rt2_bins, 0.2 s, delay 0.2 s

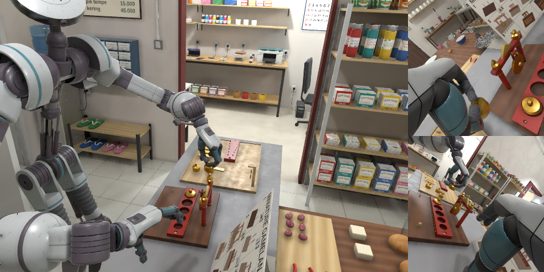R 620 -355 994, 22 43 -87, 37 79 48, 119, tips 21 -14 152, 30 130 154, 6 130 154. L 653 92 998, 5 -2 -100, -89 46 -6, 0, tips 24 -44 132, 27 -71 135, 9 -55 78. Base. Camera 909 -969 1620, -24 88 -41, 96 28 4

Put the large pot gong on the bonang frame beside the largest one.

0 128 128 128 128 128 128 0 128 128 128 128 128 128 128 128 128 116 94 121 128 128 116 254 128 128 128 128 128 128 128 128 128 128 128 128
